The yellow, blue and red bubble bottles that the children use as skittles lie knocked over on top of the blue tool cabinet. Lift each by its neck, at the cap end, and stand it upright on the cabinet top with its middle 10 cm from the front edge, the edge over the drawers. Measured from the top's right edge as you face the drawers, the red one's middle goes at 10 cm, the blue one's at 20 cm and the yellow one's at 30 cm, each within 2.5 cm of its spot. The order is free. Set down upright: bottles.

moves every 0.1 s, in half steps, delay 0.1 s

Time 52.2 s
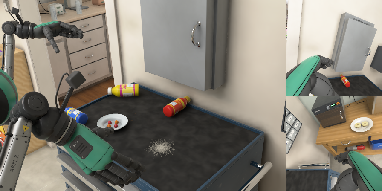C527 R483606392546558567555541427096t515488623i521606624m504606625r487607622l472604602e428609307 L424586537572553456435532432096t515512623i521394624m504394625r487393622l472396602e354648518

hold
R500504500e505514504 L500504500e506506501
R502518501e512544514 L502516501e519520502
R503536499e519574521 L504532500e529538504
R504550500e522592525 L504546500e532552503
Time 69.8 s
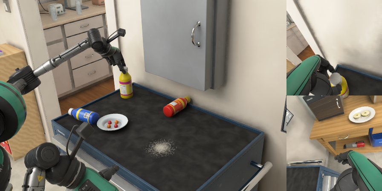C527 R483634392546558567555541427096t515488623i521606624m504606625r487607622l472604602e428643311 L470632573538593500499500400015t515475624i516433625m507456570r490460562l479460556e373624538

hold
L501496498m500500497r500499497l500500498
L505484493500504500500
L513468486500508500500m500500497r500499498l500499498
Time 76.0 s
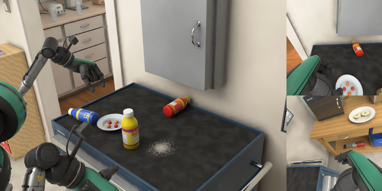C527 R483634392546558567555541427096t515488623i521606624m504606625r487607622l472604602e428643311 L446627524543582462449488415028t515483624i515424625m507457575r490460566l478461560e357647528

L415534566491498496500e450552439
L413536560491498496500e435532439
L411542555491500496500e438526436
L410544548489498495500
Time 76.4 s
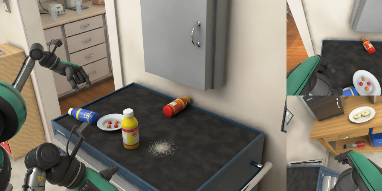C527 R483634392546558567555541427096t515488623i521606624m504606625r487607622l472604602e428643311 L429634537546578457449484415028t515483624i515424625m507456575r490460566l478461560e346658515

L411552536487498494500e455528428
L420558520485498494500e449518426
L443556501487498494500
L469548487491498496500
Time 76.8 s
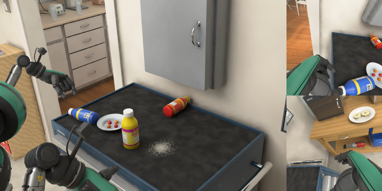C527 R483634392546558567555541427096t515488623i521606624m504606625r487607622l472604602e428643311 L412645543550571451449478417028t515483624i515424625m507456575r490460566l478461560e335664501

L489528484494500498500
L498510495
hold
hold
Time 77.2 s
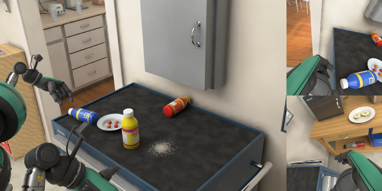C527 R483634391546558567555541427096t515488623i521606624m504606625r487607622l472604602e428643311 L409650541552568449449476417028t515483624i515424625m507456575r490460566l478461560e334667493

hold
hold
L507512488
L517524477
L523530471
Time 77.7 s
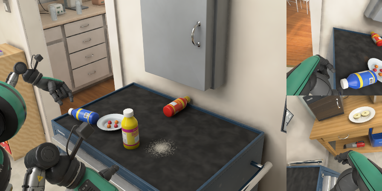C527 R483634392546558567555541427096t515488623i521606624m504606625r487607622l472604602e428643311 L410651540552569449449476417028t515483624i515424625m507456575r490460566l478461560e334667492

L523530473
L518526477
L513520484
L508512492
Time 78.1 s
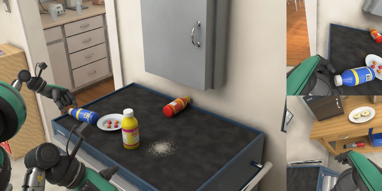C527 R483634391546558567555541427096t515488623i521606624m504606625r487607622l472604602e428643311 L414657535552569449449476417028t515483624i515424625m507456575r490460566l478461560e334670486

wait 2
L500498500
Lt500497500i500503500
Lt500495500i500505500
Lt500495500
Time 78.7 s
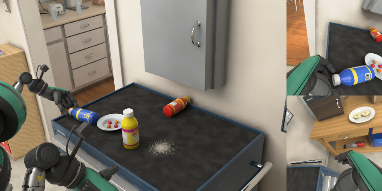C527 R483634392546558567555541427096t515488623i521606624m504606625r487607622l472604602e428643311 L415659534552569449449476417027t515483624i515424625m507456575r490460566l478461560e334671485

Lt500496500i500505500
Lt500497500i500505500
Lt500497500i500505500
Lt500497500i500505500
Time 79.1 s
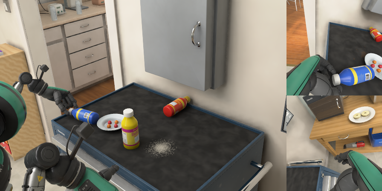C527 R483634392546558567555541427096t515488623i521606624m504606625r487607622l472604602e428643311 L415659534552569449449476417019t515477624i515430625m507457575r490460566l478461560e334671485

Lt500497500i500505500
Lt500496500i500505500
Lt500498500i500503499
Lt500492498i501509497m500500498r500500498l501500498
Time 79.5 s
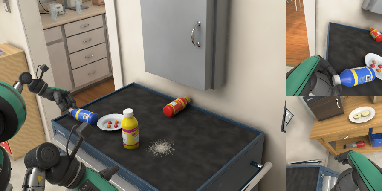C527 R483634392546558567555541427096t515488623i521606624m504606625r487607622l472604602e428643311 L415658534552569449449476417014t515475624i515435626m507457575r490460566l478461560e334671485

Lt501485496i502514495m500500497r500500497
Lt502483495i503516495m500500497l501500497
Lt502483495i503516495m500500497r500500497
Lm500500497r500500497l501500497
Lt501484496m500500497r500500497
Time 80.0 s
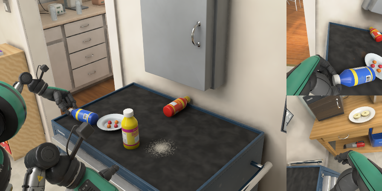C527 R483634392546558567555541427096t515488623i521606624m504606625r487607622l472604602e428643311 L415659534552569449449476417012t515474624i516436625m507456571r490460562l479461556e334671485

Lm500500497r500500497l500500498
L500498500m500500497r500500497l500500498
L500490504503504499500
L502480510505510498500m500500497r500499498l500499498
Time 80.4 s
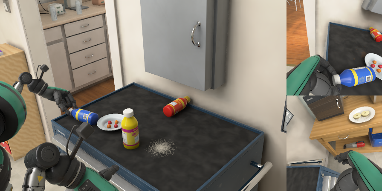C527 R483634392546558567555541427096t515488623i521606624m504606625r487607622l472604602e428643311 L415658534552569449449476417012t515474624i516436625m507456567r490460559l479461553e334671485

L507472514511516500500
L509468515514518502500
L512464514516520503500t502484496m500499498r499499499l500499499
L512462512518522503500
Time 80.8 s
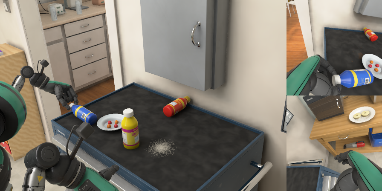C527 R483634392546558567555541427096t515488623i521606624m504606625r487607622l472604602e428643311 L416653537546573449440483422012t515474624i516436625m507456564r490459557l479460552e335669492

L516462509519522502500
L517462505519522502500t503484496r500498499l500499499
L519464502519522502500
L519466497520522500500
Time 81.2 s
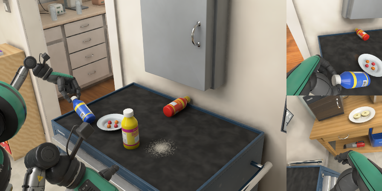C527 R483634392546558567555541427096t515488623i521606624m504606625r487607622l472604602e428643311 L419646538536580453429491430013t515474624i516436625m507455563r490458556l478458551e337664503

L520468493520522500500
L522466490518522499500
L522466485516522503500
L523468482515524506500
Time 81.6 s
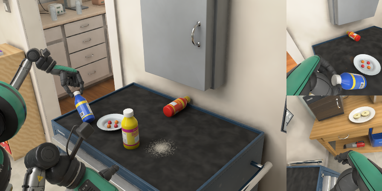C527 R483634392546558567555541427096t515488623i521606624m504606625r487607622l472604602e428643311 L423639537529586459419500442013t516474624i516436625m507455563r490457556l478458551e340660510

L524470475514524508500
L523472471514524508500
L519474467515524506500
L518478464515524506500
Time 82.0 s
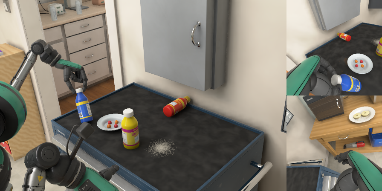C527 R483634392546558567555541427096t515488623i521606624m504606625r487607622l472604602e428643311 L428634532517592464410500456013t516474624i516436625m507455563r490457556l478458551e344654518

L517482461515522506500
L514484462513522506500
L510488467512518503500
L505490474508514501500
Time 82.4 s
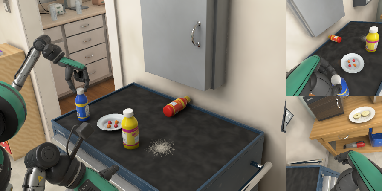C527 R483634392546558567555541427096t515488623i521606624m504606625r487607622l472604602e428643311 L431630525508596472404500471012t516473624i516436625m507455563r490457556l478458551e348649524

L502494486504508500500
L501496494
L500498500500500500500
hold
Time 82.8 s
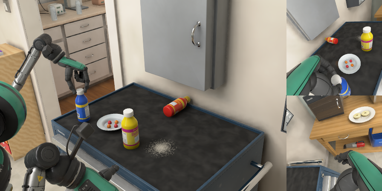C527 R483634392546558567555541427096t515488623i521606624m504606625r487607622l472604602e428643311 L431630522506597475403500476013t516474624i516436625m507455563r490457556l478458551e350648525

L500496500
L509480499
L520462500500502500500
L538448497e534448537
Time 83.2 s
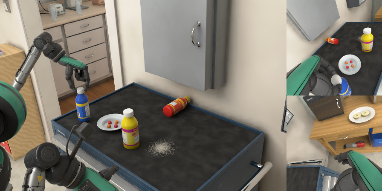C527 R483634392546558567555541427096t515488623i521606624m504606625r487607622l472604602e428643311 L432627522506597475403500476013t516474624i516436625m507455563r490457556l478458551e350647526

L555446493500504500500
L575448487500506500500
L589452480500506500500
L598460470501506498500
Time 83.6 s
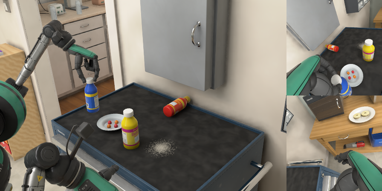C527 R483634392546558567555541427096t515488623i521606624m504606625r487607622l472604602e428643310 L445617520505597474402499480013t516474624i516436625m507455563r490457556l478458551e360635534

L602468466499506497500
L602476461499506497500
L600482456499506497500
L598486449501506498500
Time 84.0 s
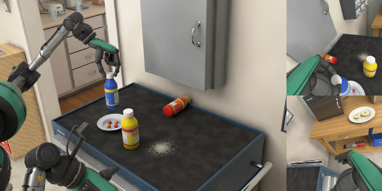C527 R483634392546558567555541427096t515488623i521606624m504606625r487607622l472604602e428643311 L465611513504596474401500484013t516474624i516436625m507455563r490457556l478458551e374620538

L596490443501504498500
L592494437499504497500
L589498434499506497500e568450484
L584502427499506497500
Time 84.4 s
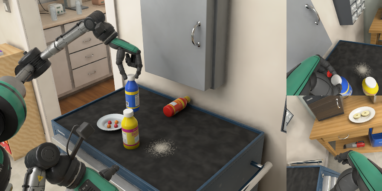C527 R483634392546558567555541427096t515488623i521606624m504606625r487607622l472604602e428643311 L485610501503596474401500488013t516474624i516436625m507455563r490457556l478458551e387606538

L576506420499506497500
L565508410499506497500
L554516406499508497500
L534526401499510497500
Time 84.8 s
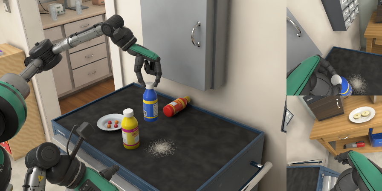C527 R483634392546558567555541427096t515488623i521606624m504606625r487607622l472604602e428643311 L500611484502596473400500493013t516474624i516436625m507455563r490457556l478458551e401597532

L516536402497510497500e537492481
L494550413497510497500e521506492
L478560430498508499500e502504501
L472562453
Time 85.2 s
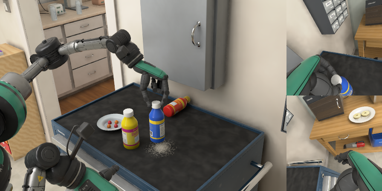C527 R483634391546558567555541427096t515488623i521606624m504606625r487607622l472604602e428643311 L503618467501596473400501500013t516474624i516436625m507455563r490457556l478458551e409594528

L475554472498502499500
L483546488
L491534496
L498518499t501483495
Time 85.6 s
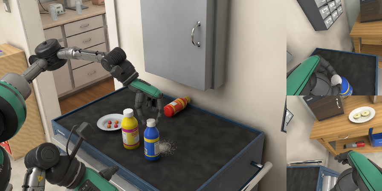C527 R483634392546558567555541427096t515488623i521606624m504606625r487607622l472604602e428643311 L498631460501596472400501502013t516474624i516436625m507455563r490457556l478458551e408596529

hold
hold
L499504502
L502498501500500500500
hold
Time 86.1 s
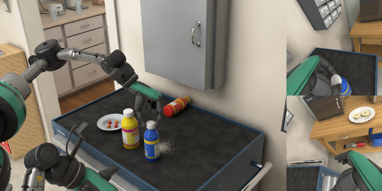C527 R483634391546558567555541427096t515488623i521606624m504606625r487607622l472604602e428643311 L498632460501596472400501502013t517473624i516436625m507455563r490457556l478458551e408596529

L500500500
hold
L500498500
hold
hold
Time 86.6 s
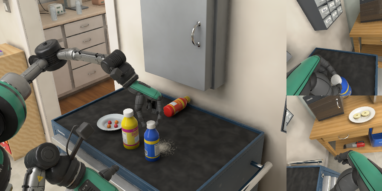C527 R483634391546558567555541427096t515488623i521606624m504606625r487607622l472604602e428643311 L498632460501596472400501502013t516473624i516436625m507455563r490457556l478458551e408596529

hold
Lt500484496i502515496
Lt500492498i501507498
Lt500501500i500501500
Li500499500
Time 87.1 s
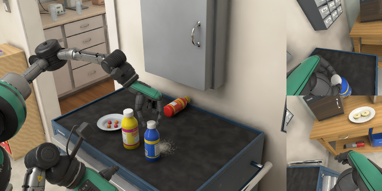C527 R483634392546558567555541427096t515488623i521606624m504606625r487607622l472604602e428643311 L498632460501596472400501502013t516473624i516435625m507455563r490457556l478458551e408596529

Lt501502500i500499500
Lt500501500i500498500
Lt500503500i500497500
Lt500508500i500490500m500501505r500500503l500501501
Lt499508500i499490500m500501506r500501504l501502505
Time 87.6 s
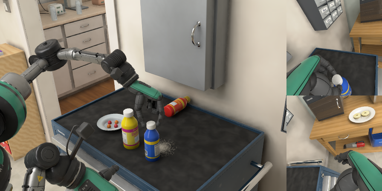C527 R483634391546558567555541427096t515488623i521606624m504606625r487607622l472604602e428643311 L498632460501596472400501502017t516476624i516433626m507455563r490457556l478458551e408596529

Lt499505500m499500506r500502507l500502504
Lm499500506l501502506
Lm500500505r500500503
Lr500500502l501500504
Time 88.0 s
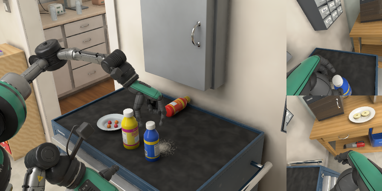C527 R483634391546558567555541427096t515488623i521606624m504606625r487607622l472604602e428643311 L498632460501596472400501502029t515484624i515423626m506456570r490459563l478461555e408596529

Lm500500502r500500502l500500502
hold
Lr500501501
Lr500501501
hold
L497484501
L498462504502500501500
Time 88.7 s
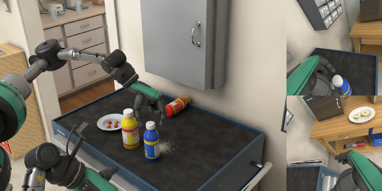C527 R483634391546558567555541427096t515488623i521606624m504606625r487607622l472604602e428643311 L498632460501596472400501502029t515484624i515423626m506456574r490460566l478461559e408596529

L501450509511504500500
L503458512522512499500
L506472522529518497500
L508482532534520497500
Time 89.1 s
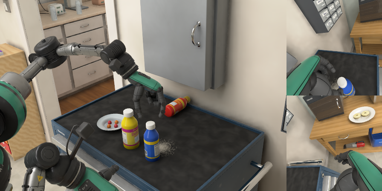C527 R483634392546558567555541427096t515488623i521606624m504606625r487607622l472604602e428643311 L498625461500597476400501504029t515484624i515423626m506456574r490460566l478461559e409593528

L511490544535520495500t500506500i500494500
L512498553535520494500t500511500i500488500
L513508560534520491500t500511500
L514514565534520491500
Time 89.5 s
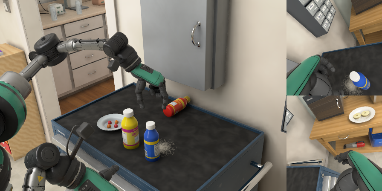C527 R483634391546558567555541427096t515488623i521606624m504606625r487607622l472604602e428643311 L501622471502600502402501520037t515489624i515417626m506456574r490460566l478461559e409590526

L516522570533518490500e487522514
L515528576533518488500
L516536579532520487500
L518540580532520486500
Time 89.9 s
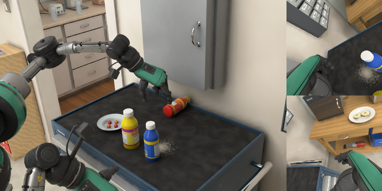C527 R483634391546558567555541427096t515488623i521606624m504606625r487607622l472604602e428643311 L504626486511596525406502533047t515496624i515411626m506456574r490460566l478461559e407594529

L518546580530518485500
L520550580531518483500
L521552579531520483500
L521554577530520480500
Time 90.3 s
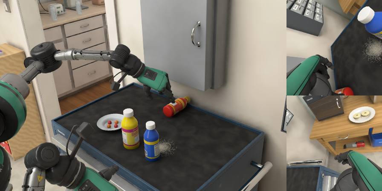C527 R483634391546558567555541427096t515488623i521606624m504606625r487607622l472604602e428643311 L509635504525587543411503546047t515496624i515411626m506456574r490460566l478461559e401600533

L520554574528520480500
L520554570528518480500
L521550561527518479500
L522546555525518478500
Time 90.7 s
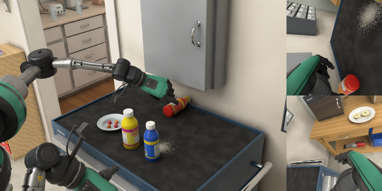C527 R483634392546558567555541427096t515488623i521606624m504606625r487607622l472604602e428643311 L513644518540574554418503557047t515496624i515411626m506456574r490460566l478461559e395607536

L521540546521516481500
L521530537517512486500e502502501
L516518522511508490500e504496500
L507506509e502496501
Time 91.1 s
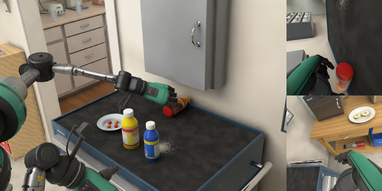C527 R483634392546558567555541427096t515488623i521606624m504606625r487607622l472604602e428643311 L518652529556558559426503567047t515496624i515411626m506456574r490460566l478461559e393610537

Le499500502
hold
hold
L502500501
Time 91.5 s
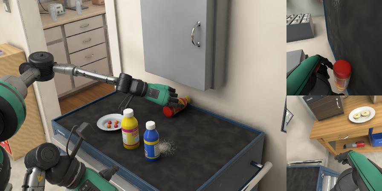C527 R483634391546558567555541427096t515488623i521606624m504606625r487607622l472604602e427643310 L520654531559554560427503569047t515496624i515411626m506456574r490460566l478461559e394610537

L511504509498500499500
L520510519497500501500
L526512526497500501500
L528510525497500501500
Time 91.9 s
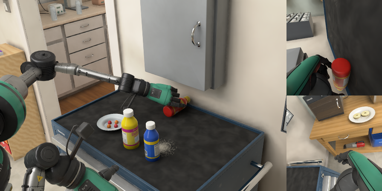C527 R483634391546558567555541427096t515488623i521606624m504606625r487607622l472604602e427643310 L523655533559555559427504569047t515496624i515411626m506456574r490460566l478461559e396609536

L528510525
L526506526496502498500t500497500i500502500
L526506526t500492500i500508500
L528504527498500499500t500488500i500511500
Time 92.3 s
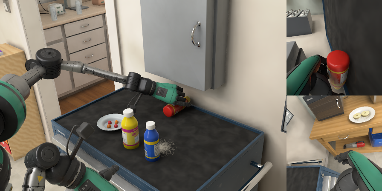C527 R483634391546558567555541427096t515488623i521606624m504606625r487607622l472604602e427643310 L528657539560556558428505569045t515495624i515412626m506456574r490460566l478461559e402606534

L525506524t500499500i500501500
L521508522t500494500i501505500m500500499r500500499
L513508514t500488499i501511499m500500497r500500497l501499498
L505506509t501481497i502519497m500500497
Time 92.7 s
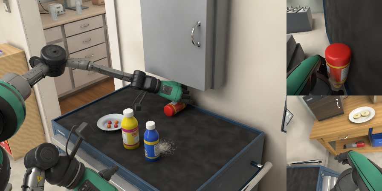C527 R483634391546558567555541427096t515488623i521606624m504606625r487607622l472604602e427643310 L533658543560556557428506569033t515487624i515420626m506456572r490460565l478461559e408602531

Lt501482497i501517497m500500497r500500497l501499497
Lt500506501i499494501m500500503r500500502l500500502
Lt499511502i498488502r500500502l500500502
L500504500t499512502i499487502
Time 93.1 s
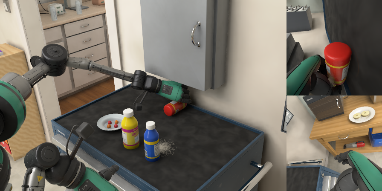C527 R483634392546558567555541427096t515488623i521606624m504606625r487607622l472604602e427643310 L533658543560556558428506569014t516474623i516434624m506456569r490460563l479460557e409602530

Lt499504500i499496500m500500505r500500501l500501501
Lm500499506r500500501
Li500501500m500499506
Lt500499500m500500505
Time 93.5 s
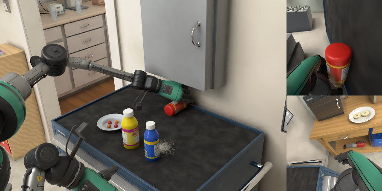C527 R483634391546558567555541427096t515488623i521606624m504606625r487607622l472604602e427643310 L533657543560556557428506569029t515484624i515423625m506456574r490460566l479461560e409602530

Lm500500504
hold
Lm500500502
Lm500500501
